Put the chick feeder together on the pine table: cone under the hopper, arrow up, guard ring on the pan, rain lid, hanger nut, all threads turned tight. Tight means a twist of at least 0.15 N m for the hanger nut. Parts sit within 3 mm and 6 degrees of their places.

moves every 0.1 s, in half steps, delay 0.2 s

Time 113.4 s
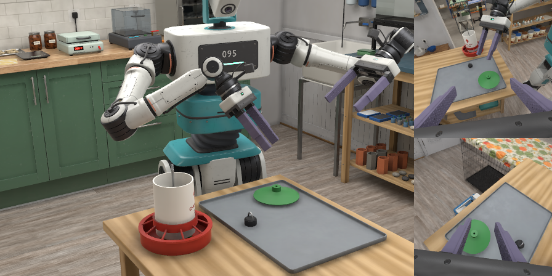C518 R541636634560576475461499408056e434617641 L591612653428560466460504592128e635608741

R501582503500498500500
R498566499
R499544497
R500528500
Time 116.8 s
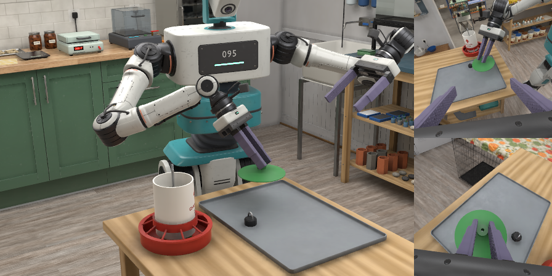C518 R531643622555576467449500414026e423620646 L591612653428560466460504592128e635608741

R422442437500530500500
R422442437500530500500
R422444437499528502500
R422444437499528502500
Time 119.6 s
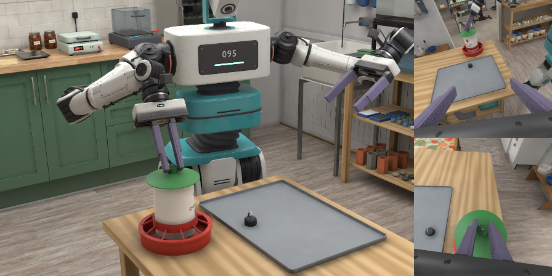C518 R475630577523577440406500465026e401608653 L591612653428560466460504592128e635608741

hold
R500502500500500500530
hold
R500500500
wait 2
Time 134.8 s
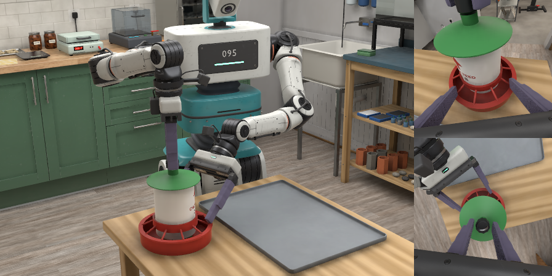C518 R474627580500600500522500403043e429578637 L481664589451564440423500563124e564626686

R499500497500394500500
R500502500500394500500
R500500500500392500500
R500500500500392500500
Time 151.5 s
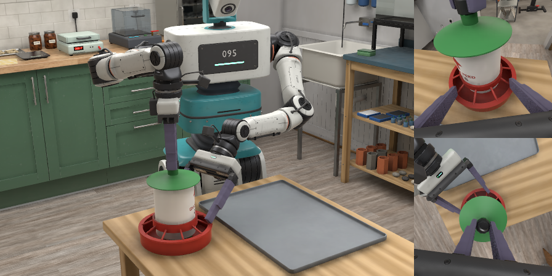C518 R474628580500600500491500400031e428578637 L481664589451563440423500563124e564626686

R500502500500606500500
R500502500500606500500
R500502500502608501500
R500502500502608501500
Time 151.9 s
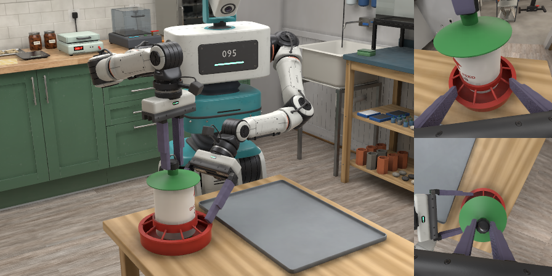C518 R474628580500600500422500437031e428579637 L481664589451563440423500563124e564626686

R500502500500606500500
R500502500500606500500e495494502
R501502498500606500500
R500502500502608501500
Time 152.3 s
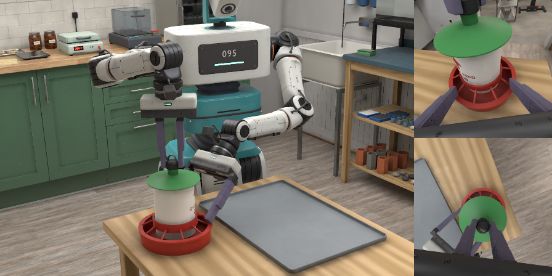C518 R474628580500600500403500523031e428579637 L481664589451563440423500563124e564626686

R500502500502608501500
R500502500500606500500
R500502500500606500500
R501502498502608501500
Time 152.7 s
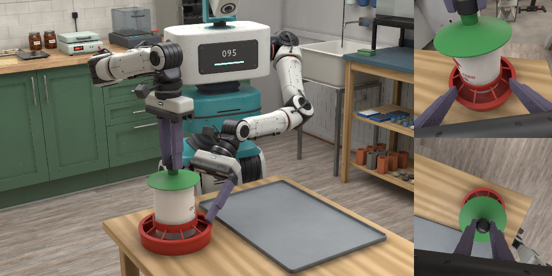C518 R474628580501600500449500586031e428579637 L481664589451563440423500563124e564626686

R501502498502608501500
R500502500500606500500
R500502500500600500513
R501502498502566501500
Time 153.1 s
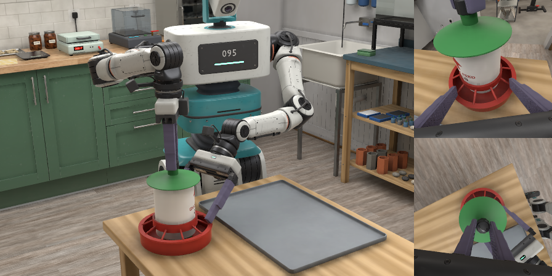C518 R474628580500600500526500597031e428579637 L481664589451563440423500563124e564626686

R501502498502528501500
hold
hold
hold
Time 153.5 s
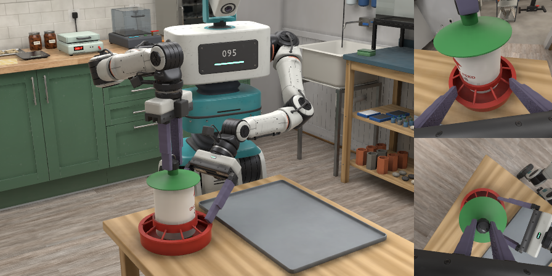C518 R474628580500600501554500584036e429579637 L481664589451563440423500563124e564626686

R500500500
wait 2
R498500499498458499500
R498500499498414499500
R500500500500398500500
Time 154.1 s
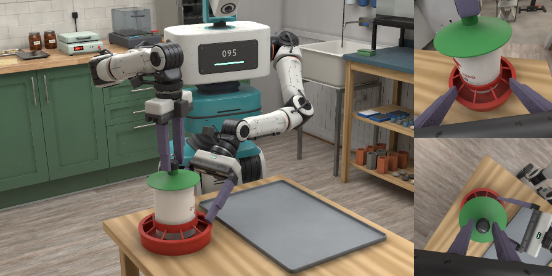C518 R474628580500600500543500590044e428579637 L481664589451563440423500563124e564626686

R501502498500396500500
R501502498500396500500
R498500499500398500500
R500500500500398500500
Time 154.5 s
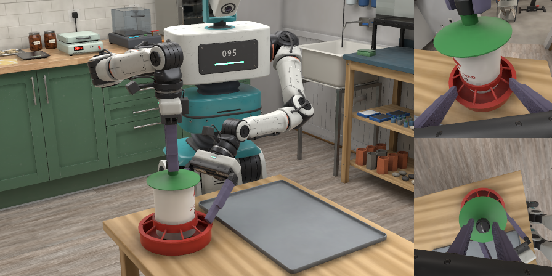C518 R474628580500600500477500597044e428579637 L481664589451563440423500563124e564626686

R501500498500396500500
R501502498500396500500
R500500500500396500500
R500500500500396500500
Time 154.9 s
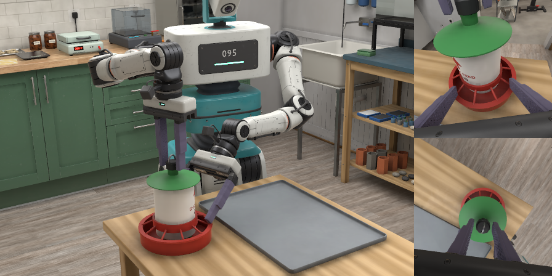C518 R474628580500600500411500545044e428579637 L481664589451563440423500563124e564626686

R498500499500398500500
R499502497501398498500
R501500498501396498500
R500500500500396500500
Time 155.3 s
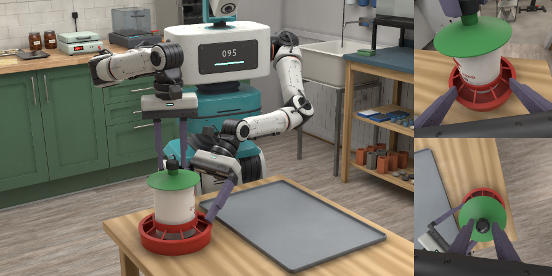C518 R474628580500600500402500479044e428579637 L481664589451563440423500563124e564626686

R500500500498396499500
R501502498500398500500
R501502498500398500500
R500500500500396500500
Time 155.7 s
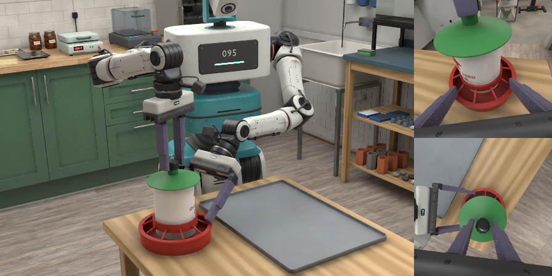C518 R474628580500600500454500411044e428579637 L481664589451563440423500563124e564626686

R500500500500396500500
R500500500500396500500
R500502500500398500500
R498502499500398500500
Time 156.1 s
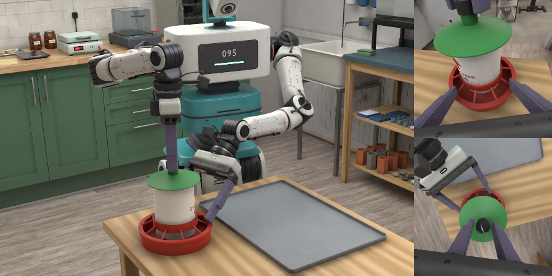C518 R474628580500600500520500402044e428579637 L481664589451563440423500563124e564626686

R498500499500396500500
R501500498502396501500
R501500498502404501484
R500502500500436500500
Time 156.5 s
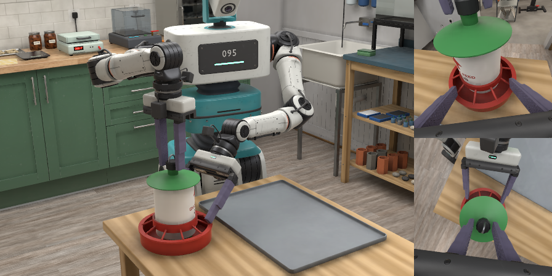C518 R474628580500600500583500444044e428579637 L481664589451563440423500563124e564626686

R500500500500472500500
hold
hold
hold
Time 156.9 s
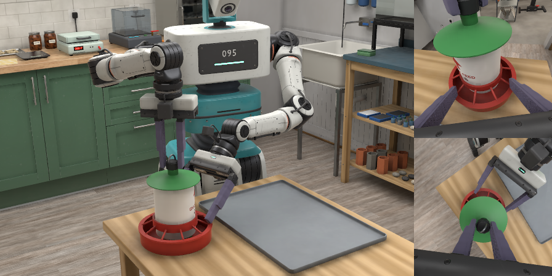C518 R474628580500600501598500480031e428579637 L481664589451563440423500563124e564626686

hold
R501502498500544500500
R501502498500586500500
R501502498500602500500
R501502498500602500500e500494500
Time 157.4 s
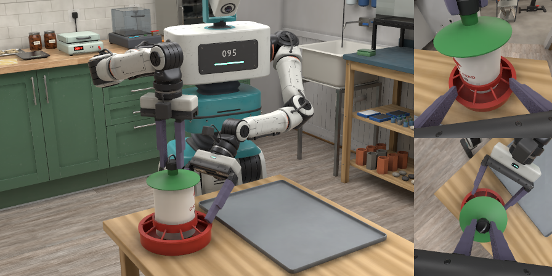C518 R474628580500600501587500451031e428579637 L481664590451563440423500563124e564626686

R501502498500602500500
R501502498500602500500
R501502498500604500500
R501502498500604500500
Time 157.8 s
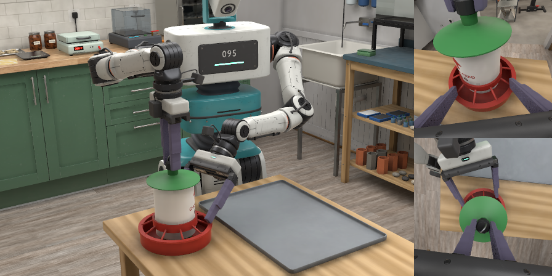C518 R474628580500600500537500407031e428578637 L481664590451563440423500563124e564626686

R501504498500602500500
R501504498500602500500
R501504498502604501500
R501504498502604501500
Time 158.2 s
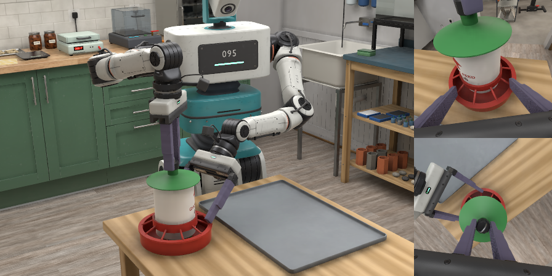C518 R474628580500600500462500408031e428579637 L481664590451563440423500563124e564626686

R501504498500602500500
R501504498500602500500
R501504498500604500500
R501504498500604500500
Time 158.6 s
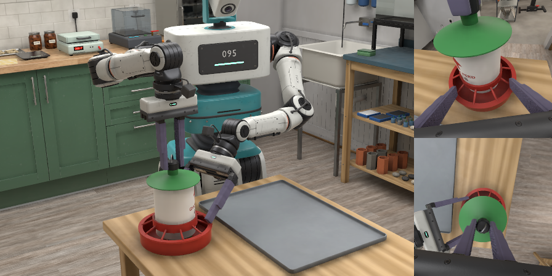C518 R474628580500600500408500460031e428579637 L481664590451563440423500563124e564626686

R501504498500602500500
R501506498500602500500
R501506498502604501500
R501506498502604501500
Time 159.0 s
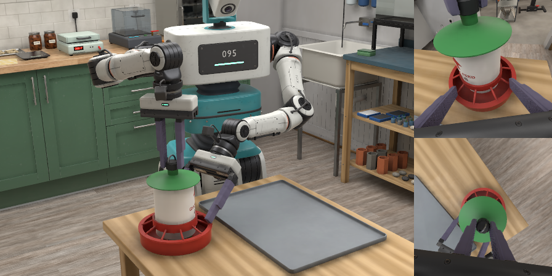C518 R474628580500600500411500545031e428579637 L481664590451563440423500563124e564626686

R501506498500604500500
R500504500500596500496
R500504500500564500500e498494499
R501504498502528501500
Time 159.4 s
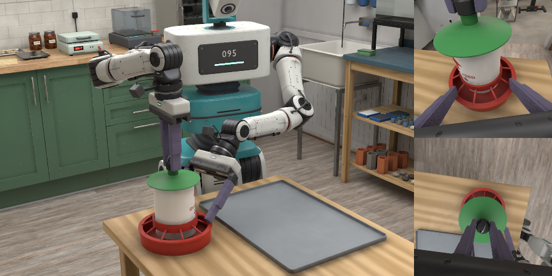C518 R474628580501600500465500594030e428580637 L481664590451563440423500563124e564626686

R499504497500510500506
R498504499500504500500
hold
hold
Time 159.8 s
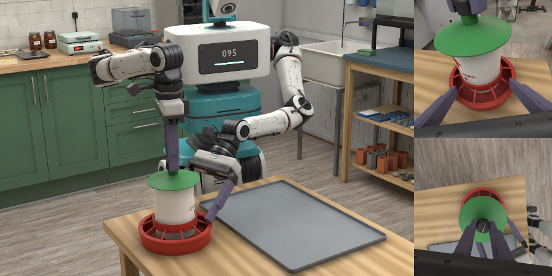C518 R474628580500600500477500597031e428579637 L481664589451563440423500563124e564626686

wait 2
R498504499500502500526
hold
R501500498500500500500
R501500498
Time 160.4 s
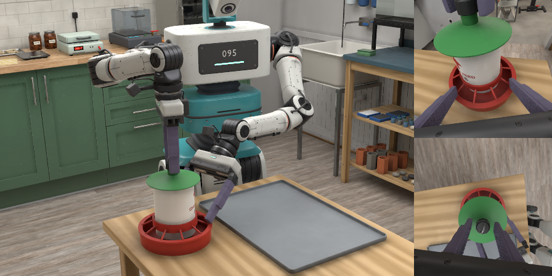C518 R474629580500600500478500598057e428579637 L481664589451563440423500563124e564626686

R500488500 L506500502
R498466499 L508486507
R496446505497496497500 L514472515
R490440511488490492500 L524464527
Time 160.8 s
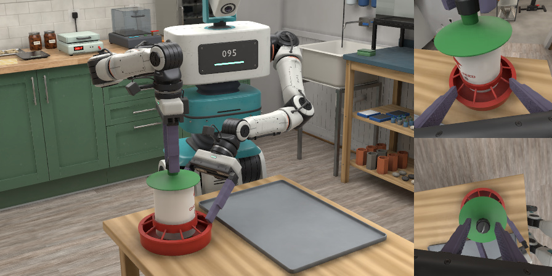C518 R474627580500600500478500598057e428579637 L482664590452564440423500563124e564626686

R482448517481486487500 L531466538
R476466521478484484500 L537470546
R475478523476482483500 L542472550
R477486524476482483500 L546474552
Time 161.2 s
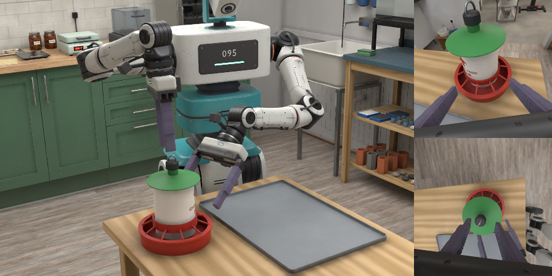C518 R471615583508599490471512595057e420575640 L487657597452564440422501563124e572627687

R477486524477482481500 L542478550
R477486524479480482500 L537480546
R477486524478482484500 L533482539
R481488523479484487500 L527486532
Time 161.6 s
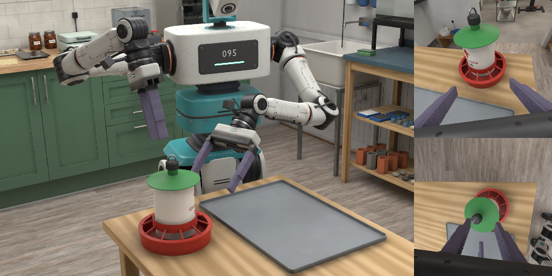C518 R465611589525593473460536585057e398580653 L498650609452564440422501563124e587630693

R485490518485486488500 L518490523
R490492511490490492500 L512494515
R492496506493494496500 L506498506
R497498503497498497500
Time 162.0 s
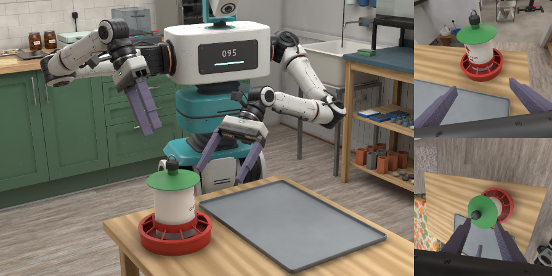C518 R462609592535587465456549576057e389583661 L502648614452564440422500563124e591630696

L500500500
hold
hold
hold
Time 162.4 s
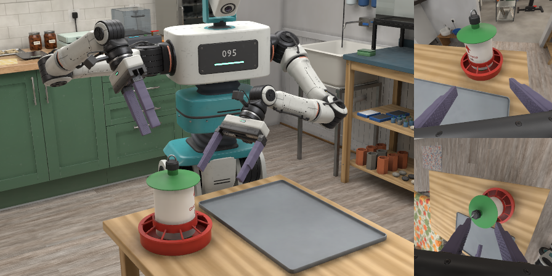C518 R461609593538585463456551574057e386583664 L502648615452564440423500563124e592630696

hold
hold
hold
hold
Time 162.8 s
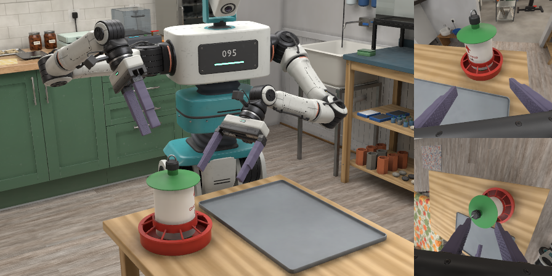C518 R461609593538585464456551574057e386583664 L502648615452564441423500563124e592630696

hold
hold
hold
hold
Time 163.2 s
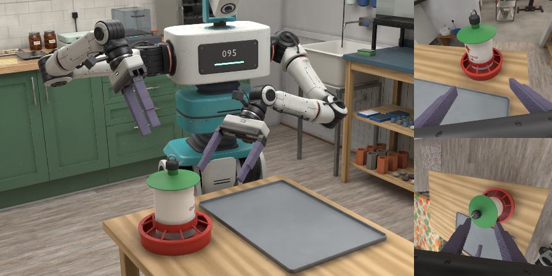C518 R461609593538585464456551574057e386583664 L502648615452564440423500563124e592630696

done
